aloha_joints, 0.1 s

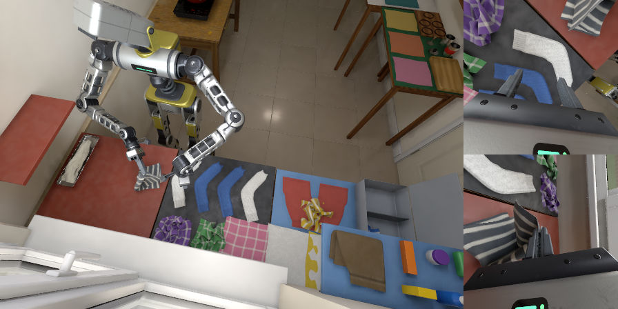R joints 40 27 -75 104 3 -44 -29, 475 40 904, 67 53 -52, 51 18 84, 4. L joints 69 53 -76 91 84 -82 -25, 475 260 940, -1 -15 -99, -88 -47 8, 70. Torso joints 479. Base. Camera 781 557 1980, -43 -9 -90, -24 97 2
[1.200, 0.917, -1.327, 1.580, 1.471, -1.438, -0.442, 0.63, 0.698, 0.467, -1.315, 1.819, 0.056, -0.772, -0.503, 0.03, 0.479, 0.000, 0.000, 0.000]

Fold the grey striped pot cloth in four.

[1.200, 0.917, -1.327, 1.580, 1.471, -1.437, -0.442, 0.63, 0.699, 0.467, -1.316, 1.819, 0.057, -0.772, -0.503, 0.01, 0.479, 0.000, 0.000, 0.000]
